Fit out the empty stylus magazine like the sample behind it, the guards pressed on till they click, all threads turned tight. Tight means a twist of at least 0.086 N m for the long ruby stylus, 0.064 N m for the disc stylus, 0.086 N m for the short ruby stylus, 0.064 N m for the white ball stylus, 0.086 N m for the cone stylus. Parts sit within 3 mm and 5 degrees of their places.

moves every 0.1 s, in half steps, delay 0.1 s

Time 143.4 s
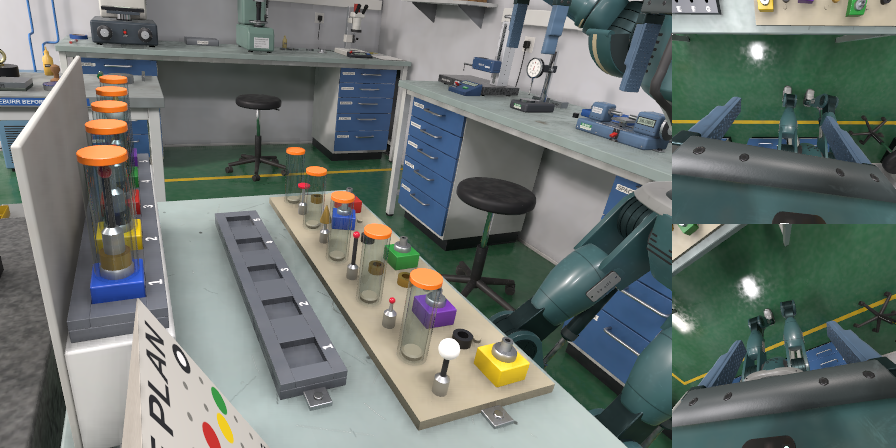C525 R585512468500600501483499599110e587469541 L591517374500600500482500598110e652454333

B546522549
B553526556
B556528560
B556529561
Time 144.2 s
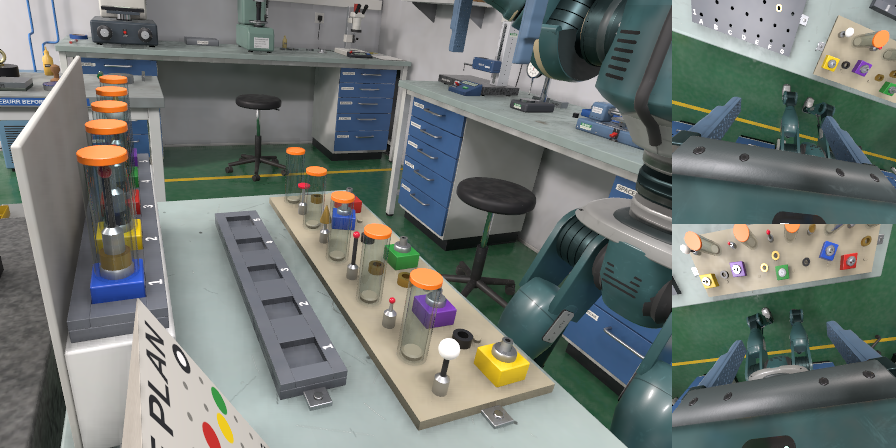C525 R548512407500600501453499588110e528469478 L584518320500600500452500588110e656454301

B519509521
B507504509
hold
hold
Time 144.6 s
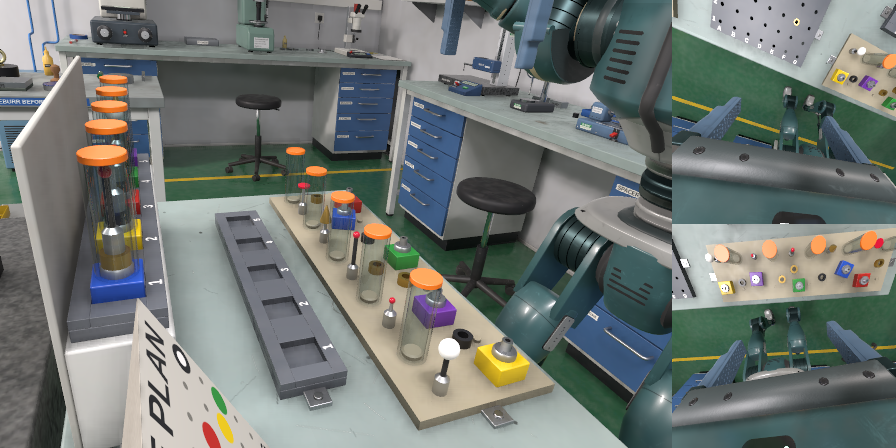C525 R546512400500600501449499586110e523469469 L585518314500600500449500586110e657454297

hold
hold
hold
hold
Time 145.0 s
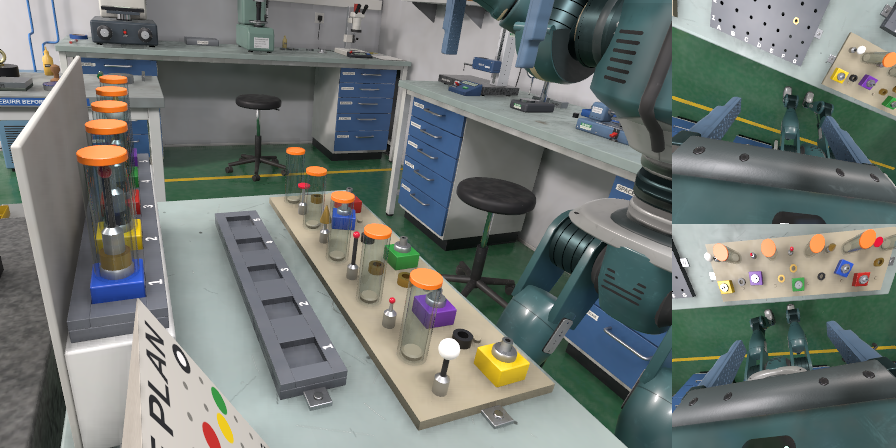C525 R546512400500600501449499586110e523469469 L585518314500600500449500586110e657454297

R472500500497502508500
R439500495493504518500
R410500493488506525500
R393498493485508531500
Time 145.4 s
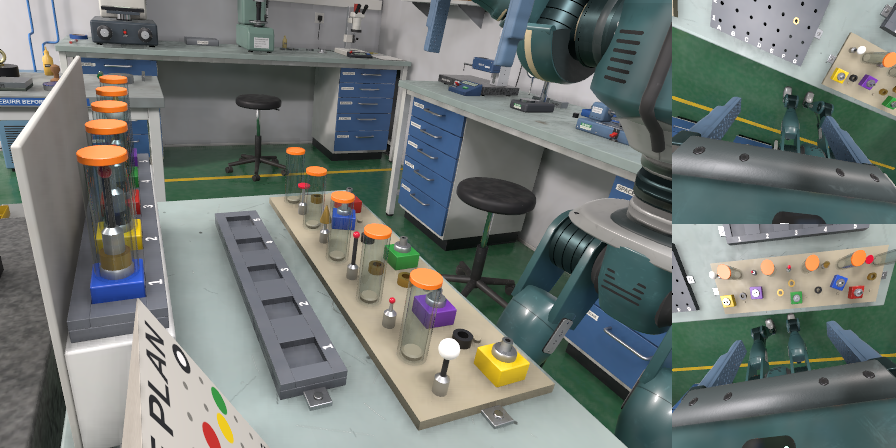C525 R535512399489599496452498588110e522470472 L585518314500600500449500586110e657454297

R383496491484508535500e504508530
R383496491484508538500
R383494491483508537500
R380494491483508537500
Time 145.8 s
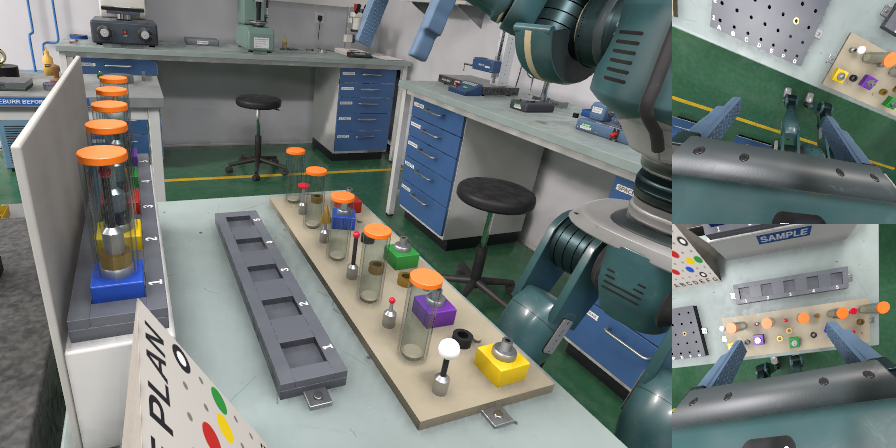C525 R510511397464592486458497591110e523473478 L585518314500600500449500586110e657454297

R381494493481506535500
R388494491483506534500
R404494493484506529500
R425494495487504524500e500508508
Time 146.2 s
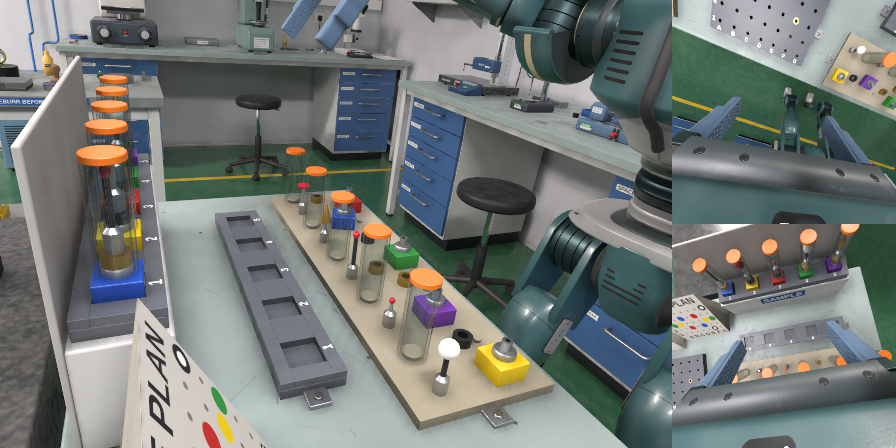C525 R487510396443579478463498593110e522478481 L585518314500600500449500586110e657454297

R458496497491502514500
R486498497497500506500
hold
hold
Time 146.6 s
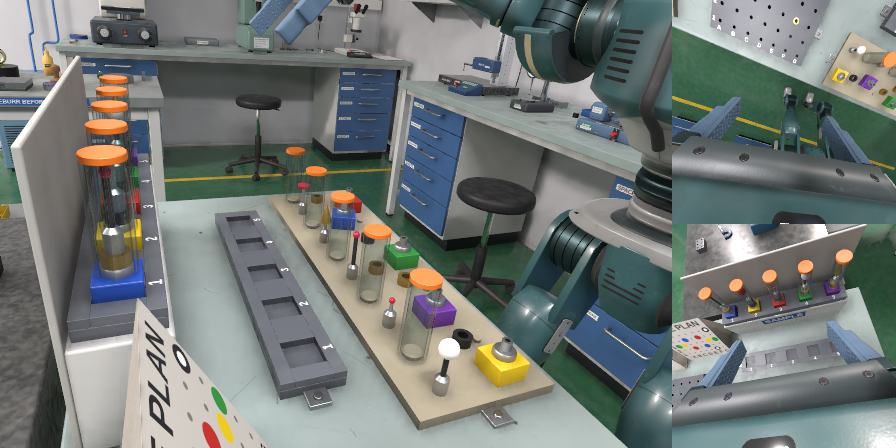C525 R481510395438575476464499593110e522478482 L585518314500600500449500586110e657454297

hold
R501500501
R508510503500500497460
R524530507503500492460
R541554510507500485460
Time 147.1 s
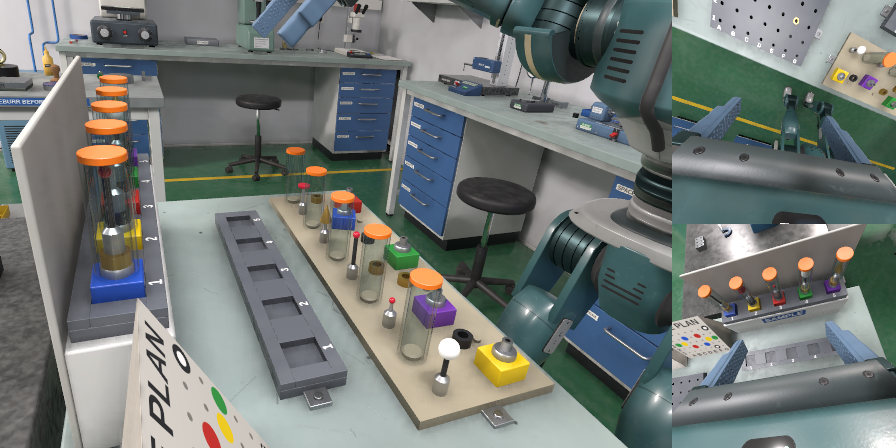C525 R484512396440576477463500593098e522479483 L585518314500600500449500586110e657454297

R558574514509500477462
R566584516509500475500
R572590519510500473500
R572590519510500473500
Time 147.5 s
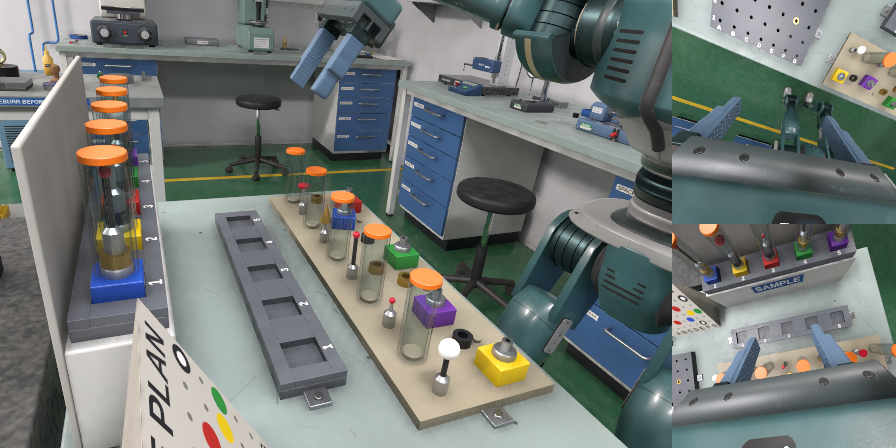C525 R497529399454587482463500593062e521483484 L585518314500600500449500586110e657454297

R570586518510500473500
R570586518512500472500e494520494
R570586518510500473500e494522491
R573588518510500473500e494524491
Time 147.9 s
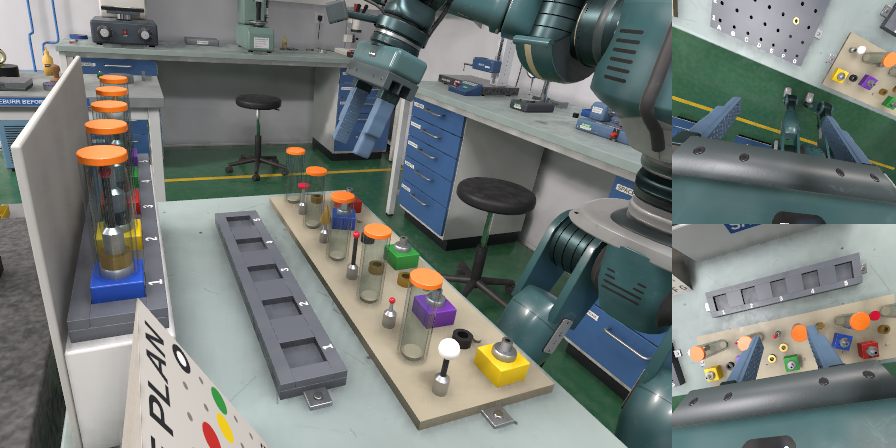C525 R512548403472595489463499593060e520489483 L585517314500600500449500586110e657454297

R570586518510500473500e493530490
R570584518510500473500
R570582518510500473500
R563574516509498477500
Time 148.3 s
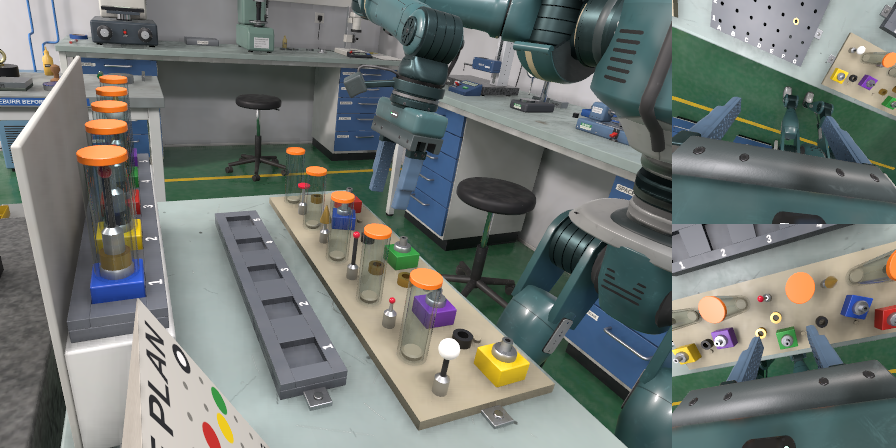C525 R528566407491600497463499593060e519496480 L585518314500600500449500586110e657454297

R551560512507498482500
R534540509504500487500
R514516503
hold
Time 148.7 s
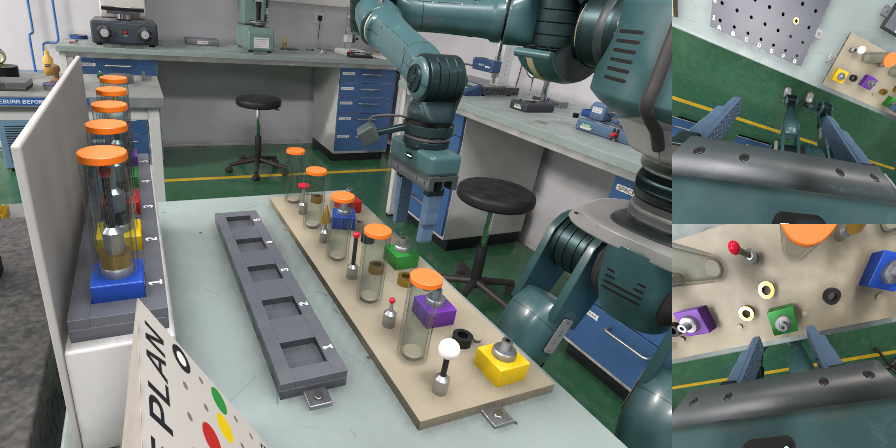C525 R535575409500600500463500593060e518501479 L585518314500600500449500586110e657454297

hold
hold
R499520501
R496542501500498500500
R499550501
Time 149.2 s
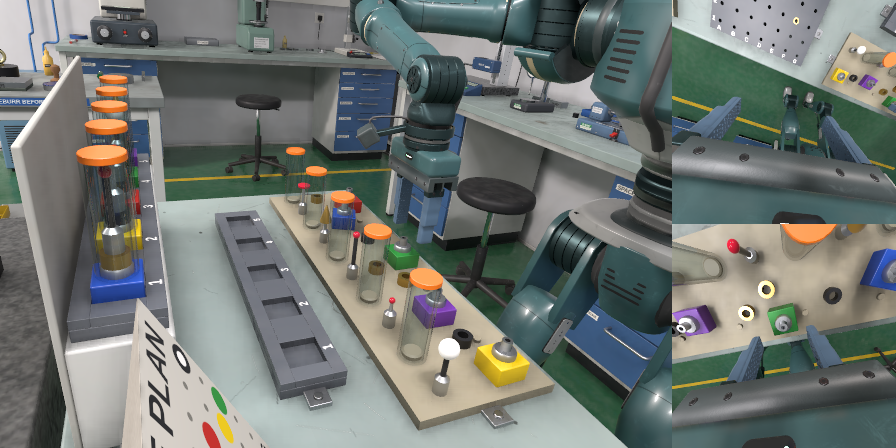C525 R535578409500600500463500593060e518503478 L585518314500600500449500586110e657454297

R500542500500500500475
R500526500500500500500
R500512500
hold
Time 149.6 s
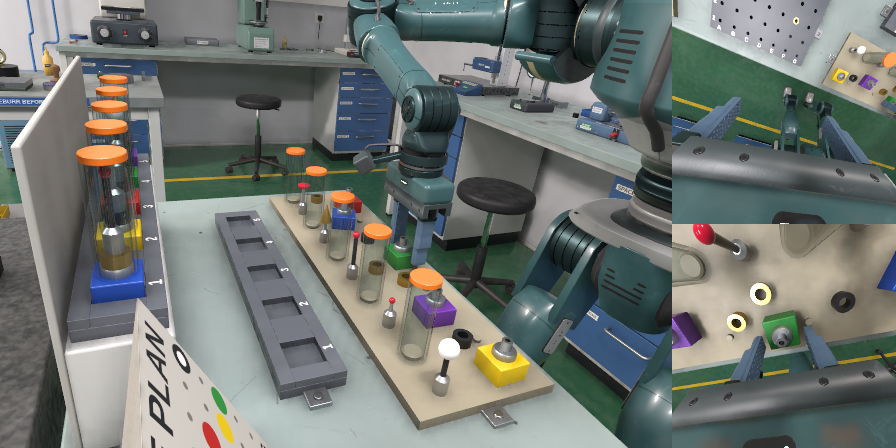C525 R535585409500600501462500593045e518506477 L585518314500600500449500586110e657454297

hold
hold
R500500500500500500494
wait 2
R494478500
R489452500
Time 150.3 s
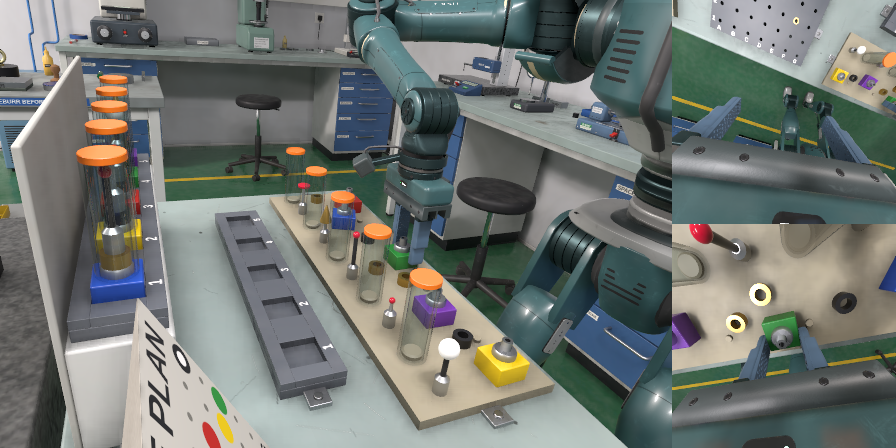C525 R535585409501600501462499593040e518505478 L585518314500600500449500586110e657454297

R477426500e501458516
R467410501e505452517
R462402501e507452518
R458404502
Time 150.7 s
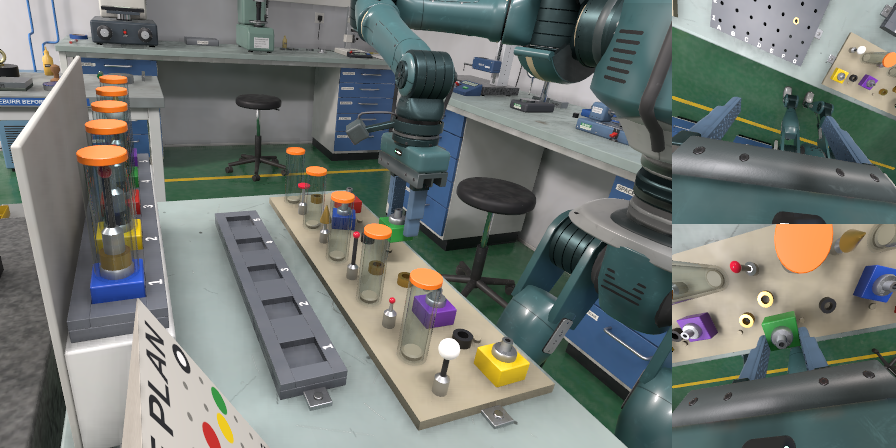C525 R529569409501600500462500593040e519496482 L585518314500600500449500586110e657454297

R445424504
R429448502
R412476502501502501500
R402498503
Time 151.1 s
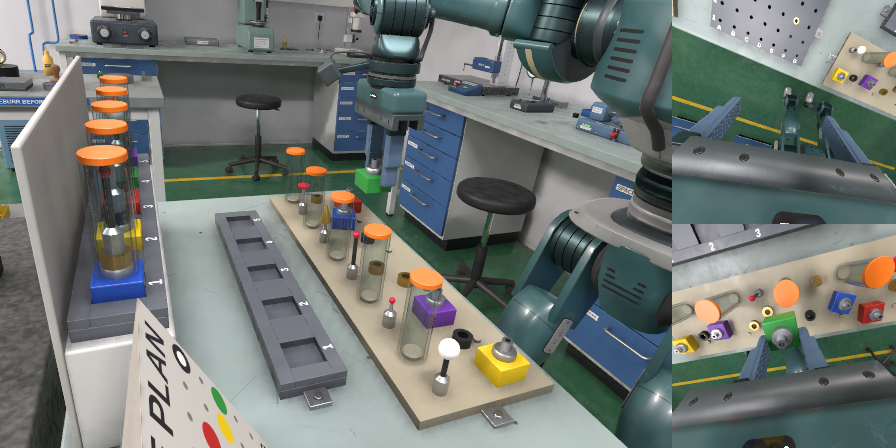C525 R516554410501600500462500593040e520492483 L585518314500600500449500586110e657454297

R398518504
R401532504
R412554504
R425572503
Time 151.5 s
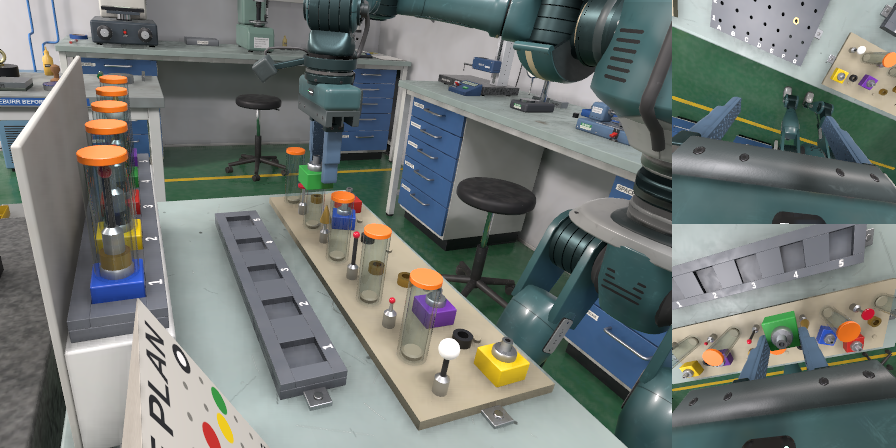C525 R495559411501600501463500593040e518495480 L585518314500600500449500586110e657454297

R435580502e492528469
R438580502
R446568502
R460550502
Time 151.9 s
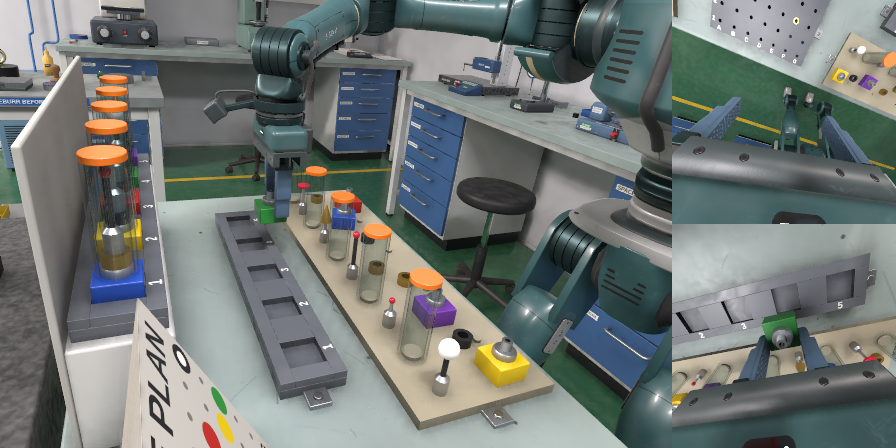C525 R482575411501600501463499593040e517502473 L585518314500600500449500586110e657454297

R479528501
hold
hold
hold
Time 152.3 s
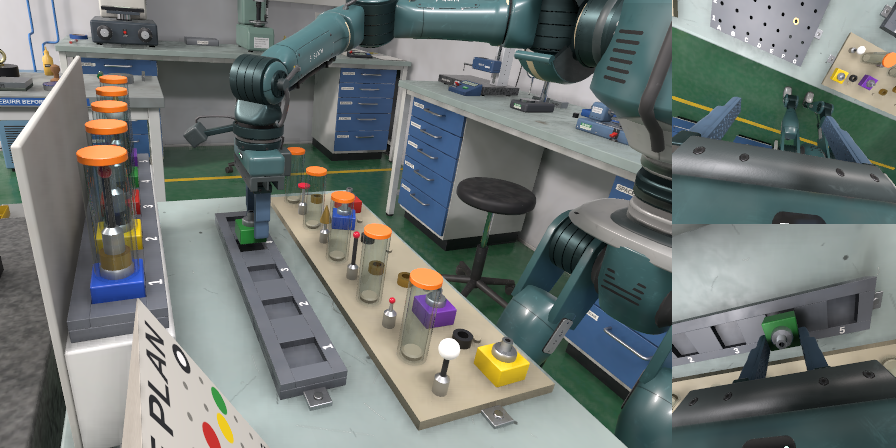C525 R478580412501600501463499593040e517504471 L585518314500600500449500586110e657454297

hold
hold
R500506500
R500512500499502501500
R501516501
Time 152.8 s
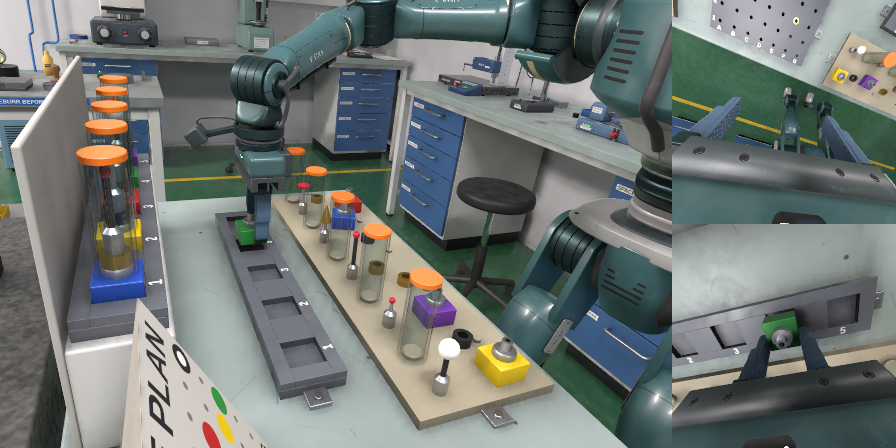C525 R478581412500600501463500593040e517504471 L585518314500600500449500586110e657454297

R501516501
R500516500
R499516499
hold
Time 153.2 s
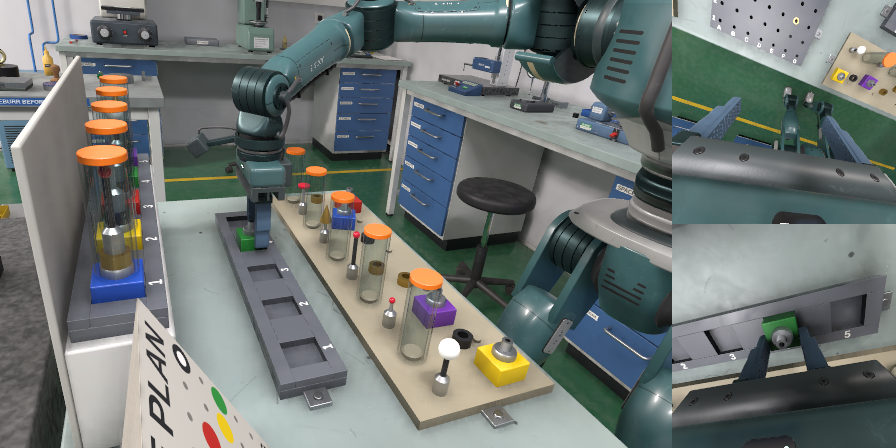C525 R478585412500600500464500593040e517506471 L585518314500600500449500586110e657454297

hold
hold
R501502501500500500513
hold
hold
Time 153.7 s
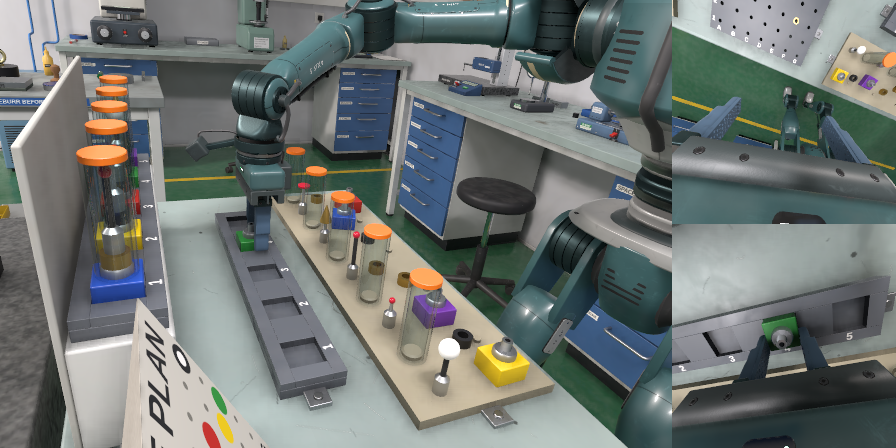C525 R478585412500600500464500593048e517506471 L585518314500600500449500586110e657454297

hold
hold
hold
R500474500
R503448503
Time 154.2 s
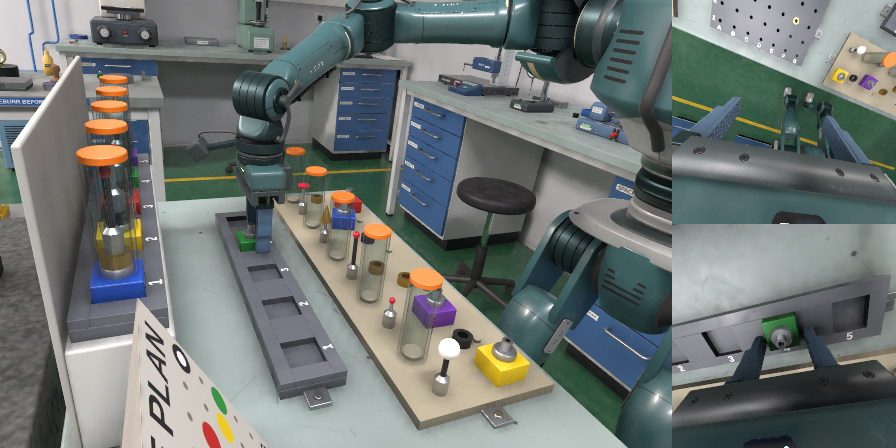C525 R478584412500600500464500593053e517506471 L585518314500600500449500586110e657454297

R520424514500506503500
R538416527500512506500
R550416537500516506500
R557426545500518506500
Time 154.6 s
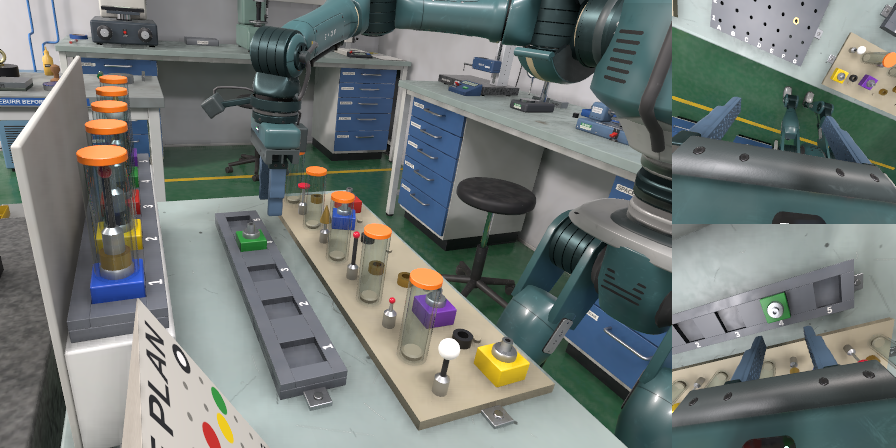C525 R485567417496600500470499596053e519498482 L585518314500600500449500586110e657454297

R567442552500522508500e532472575
R576460558498524510500e539484580
R581488560498526510500e543498578
R578514560500526508500
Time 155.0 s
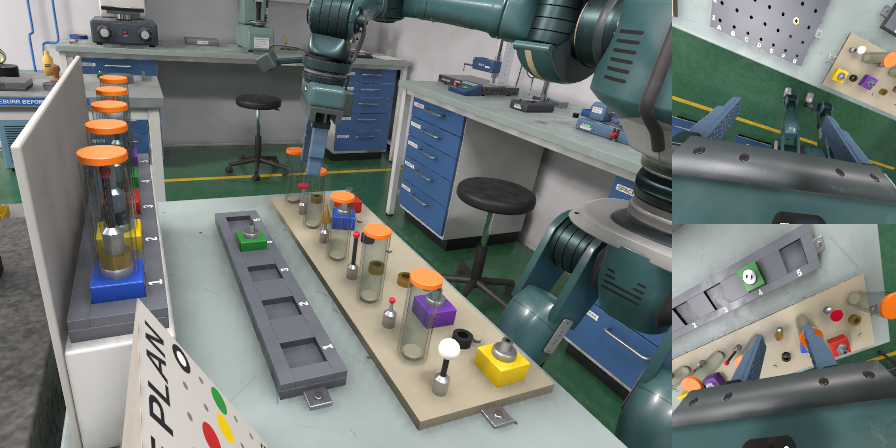C525 R500558428489599500487498599053e527494499 L585517314500600500449500586110e657454297

R569548550498522507500
R555570539497516506500
R539572529499512504500
R527558522500508503500
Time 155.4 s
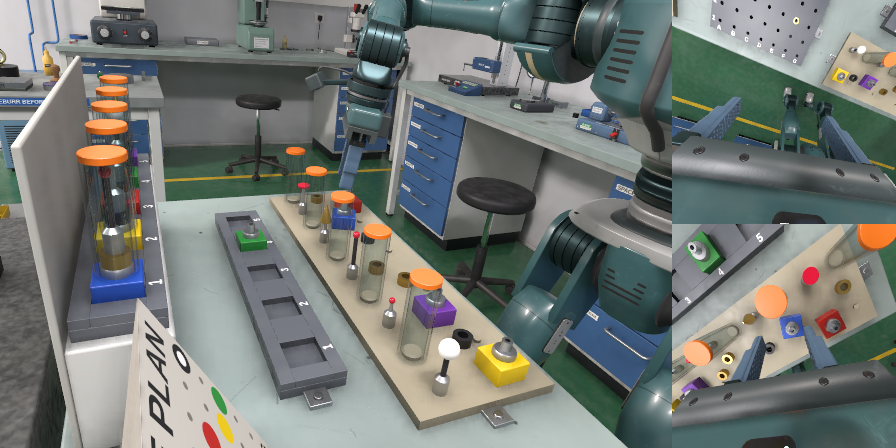C525 R512571437484599501500499600053e533499508 L585518314500600500449500586110e657454297

R514532512
R506510503
hold
R500500500
R500504500
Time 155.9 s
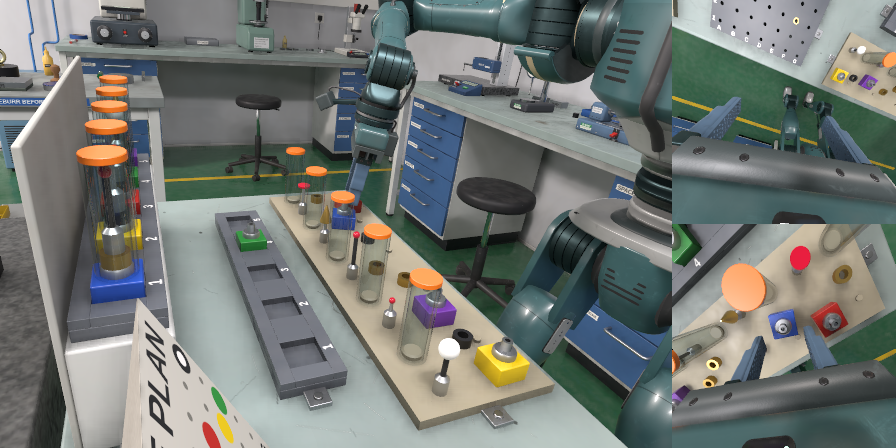C525 R514575439483599501502499600053e534500509 L585518314500600500449500586110e657454297

R500520500
R500540500
R500546500
R500540500500500500483
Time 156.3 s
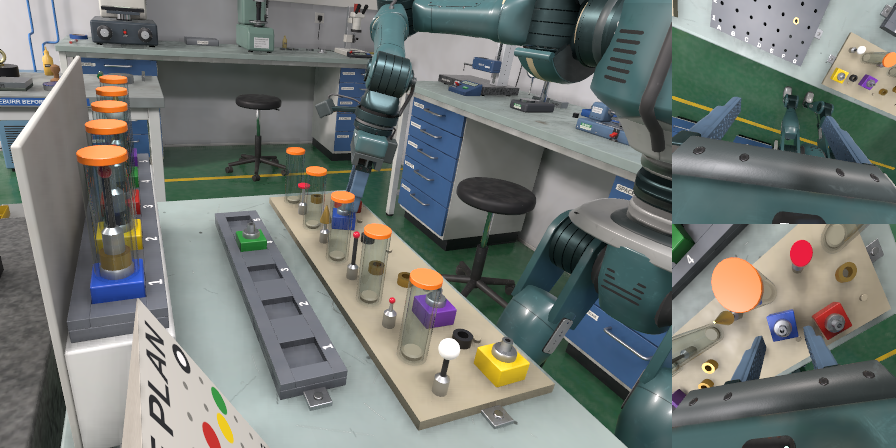C525 R514580439484599502502499600053e533502508 L585518314500600500449500586110e657454297

R500526500
R499514499
hold
hold
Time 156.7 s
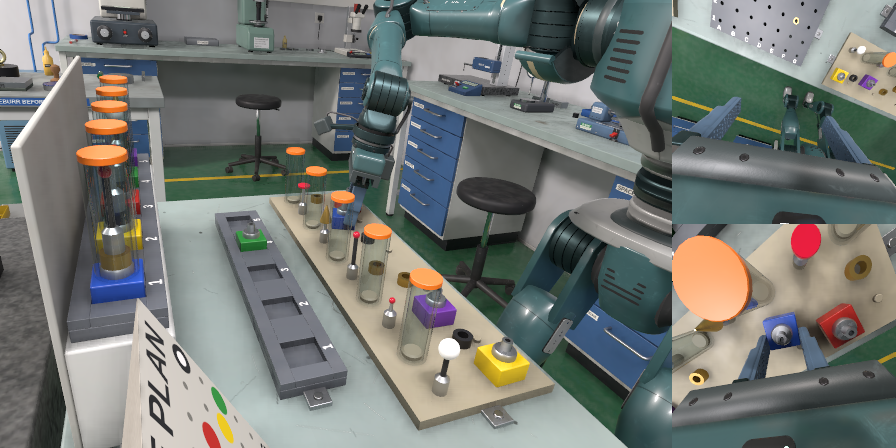C525 R514585439483599502502499600040e532503507 L585517314500600500449500586110e657454297

R500504500
R500504500500500500494
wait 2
R500480497
R499452493
R496422484499498501500e499474501
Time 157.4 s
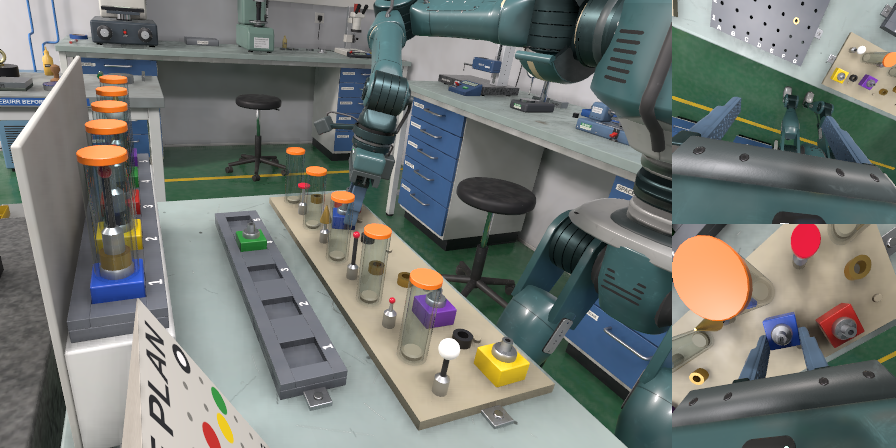C525 R514582438483599502502499600040e533502507 L584518314500600500449500586110e657454297

R495406474500496500500
R495404466500496500500
R494410456500494500500
R491436436500492500500
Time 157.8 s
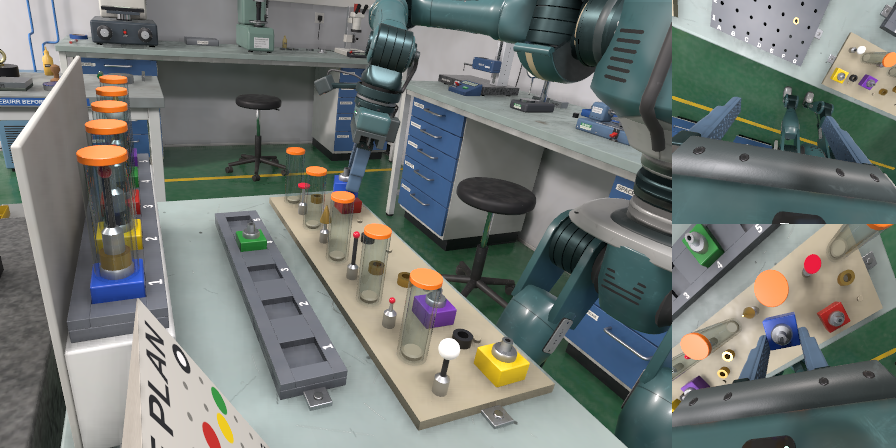C525 R513563432483599501499499600040e530496504 L585518314500600500449500586110e657454297

R488464416500488500500
R486488402500486500500e453478409
R483498397500486500500
R482500395500488500500
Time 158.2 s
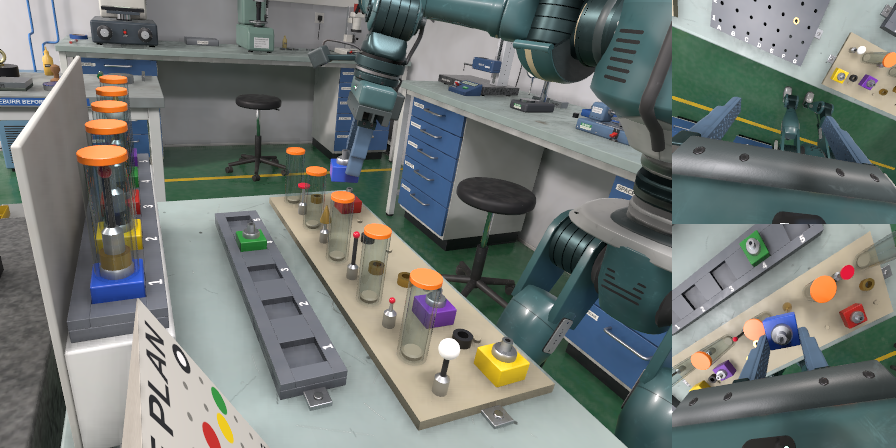C525 R510556414484599500490499600040e521492486 L585518314500600500449500586110e657454297

R484506395500486500500
R484520398499486501500
R487534401499486501500
R486542405499488501500
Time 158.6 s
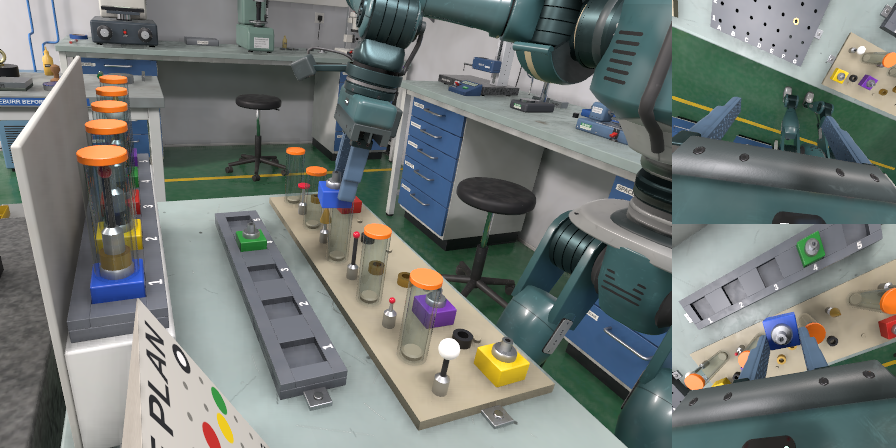C525 R506559392484599499481498598040e516494464 L585518314500600500449500586110e657454297

R484548406499488501500
R484550406499488501500
R484550406499488501500
R486550408499488501500
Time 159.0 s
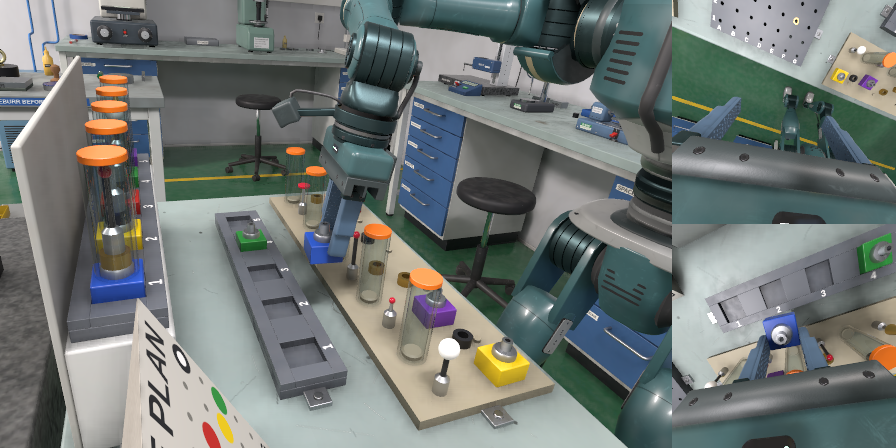C525 R503569372484599497472498596040e517500444 L585518314500600500449500586110e657454297

R484548412499488501500
R487540426499490501500
R489530443499492501500
R493516470
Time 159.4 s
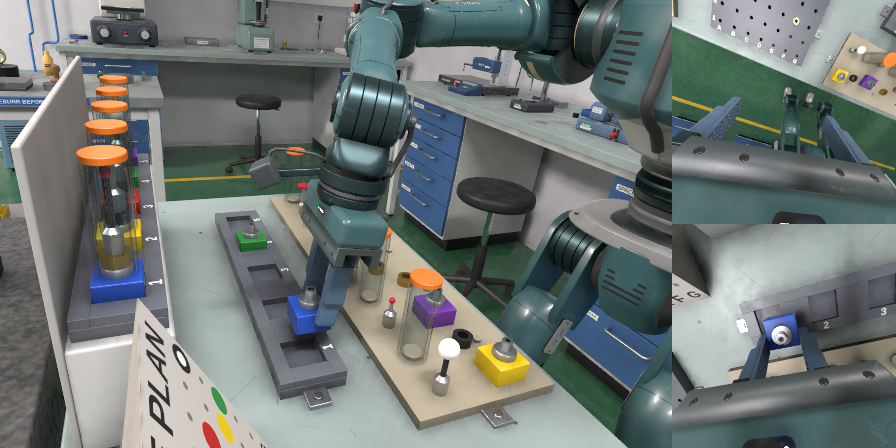C525 R500578355484599495465499594040e522507428 L585518314500600500449500586110e657454297

hold
hold
hold
R500500500
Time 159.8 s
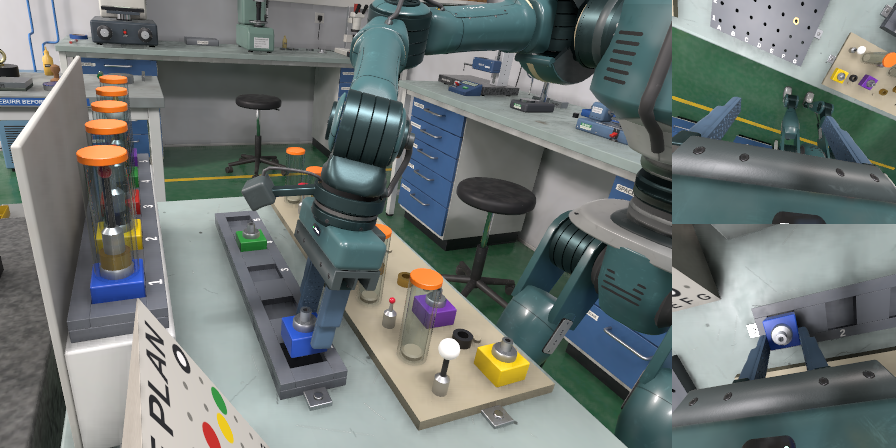C525 R500580352484599495464499593040e523508427 L585518314500600500449500586110e657454297

hold
R500502500
R500510500
R500514500
R500516500
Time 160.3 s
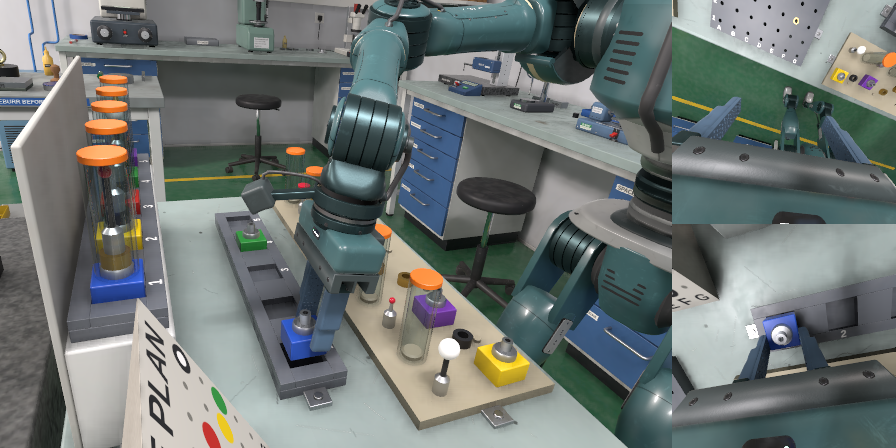C525 R500581352484599495464499593040e523509426 L585518314500600500449500586110e657454297

R500516500
R500516500
R500512500
hold
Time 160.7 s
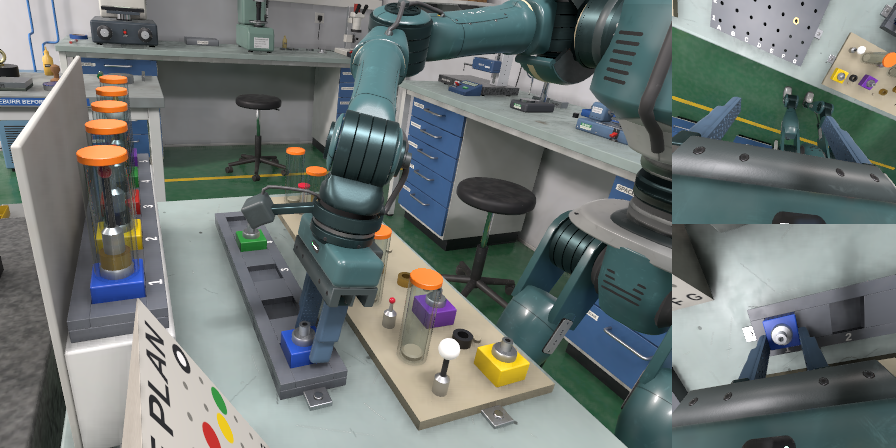C525 R500585352484599495464499593040e524510426 L585518314500600500449500586110e657454297

hold
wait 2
R500502500500500500513
hold
hold
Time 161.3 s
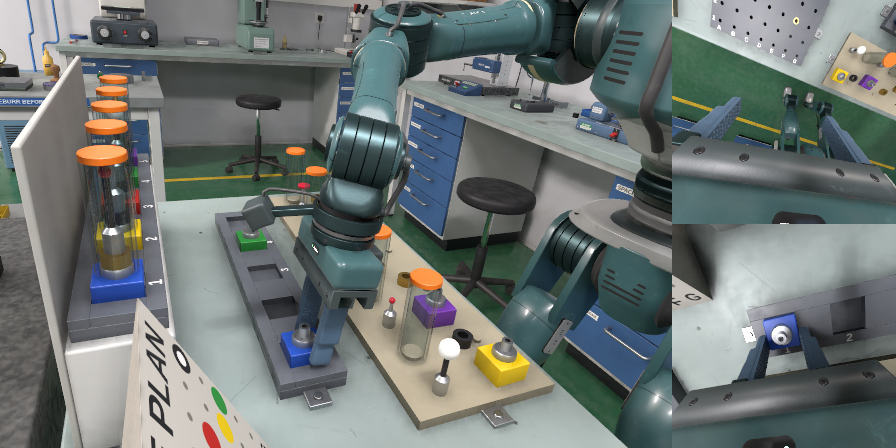C525 R500585352484599495464499593050e524510426 L585518314500600500449500586110e657454297

hold
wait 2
R500472500
R506444500
R530424499501500499500
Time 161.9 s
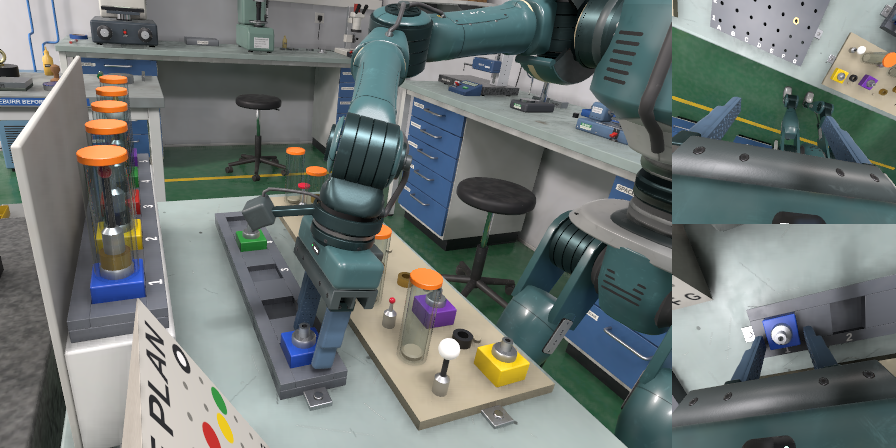C525 R500581352484599495464499593053e523507427 L585518314500600500449500586110e657454297

R558422499503498494500
R579424498503498492500
R592434500503500492500
R600448500504500490500
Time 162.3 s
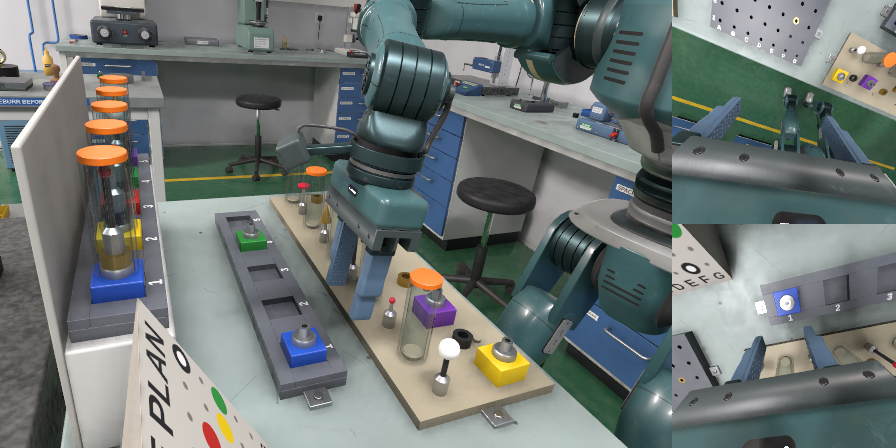C525 R513565352487599496463499593053e522499428 L585518314500600500449500586110e657454297

R608462499504500490500e507472487
R609490497504500490500
R608516499504500490500
R598548500504500490500
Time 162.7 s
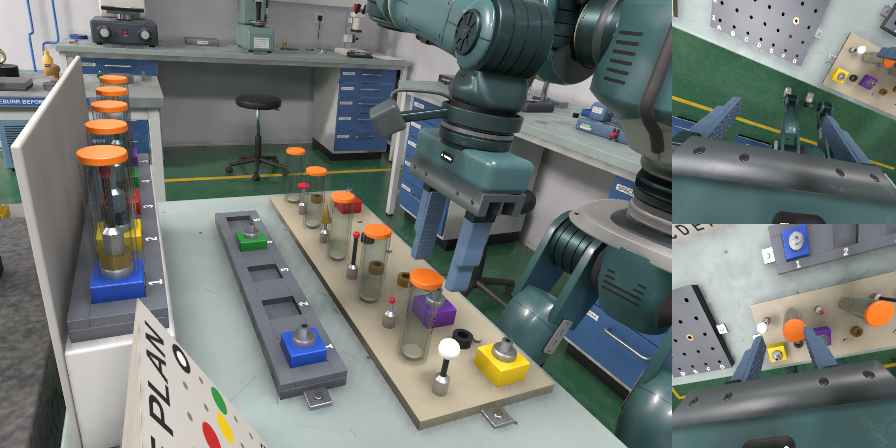C525 R535560352494600499463499593053e524496424 L585518314500600500449500586110e657454297

R582568498503500492500
R565566498502500493500
R548552501501500496500
R525530500
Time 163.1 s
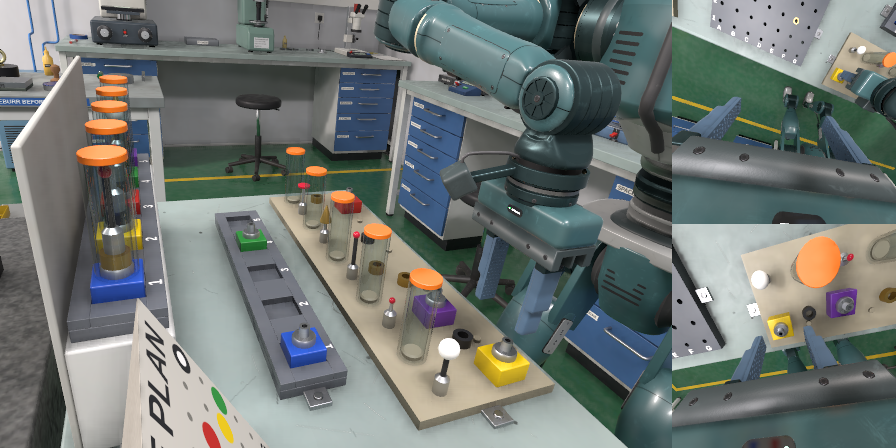C525 R552572352499600501463499593053e526503419 L585518314500600500449500586110e657454297

hold
hold
hold
hold
